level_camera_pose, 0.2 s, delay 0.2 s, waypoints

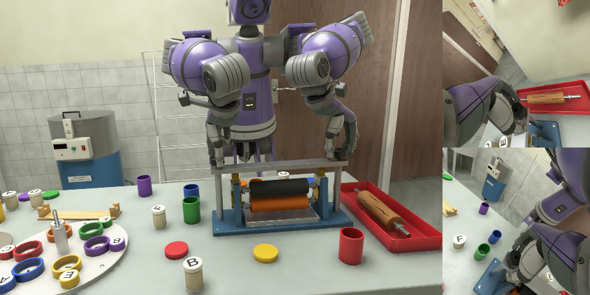R -19 217 657, 2 100 0, -14 0 99, 44, tips 14 17 124, 24 76 125, 6 77 125, -10 40 66. L 272 217 674, 0 100 0, -83 0 -56, 44, tips 15 -17 125, 24 -76 125, 6 -77 125, -10 -40 66. Base. Camera 1190, -1 28 96, 100 5 0
R495554414502600500486500599044t500500500i500500500m500500500r500500500 L568554418500600500417500444044t500500500i500500500m500500500r500500500 B500500500

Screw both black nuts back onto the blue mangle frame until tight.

R495554414500600500469500595044i500499500 L568554418500600500426500432045i500499500m499501501
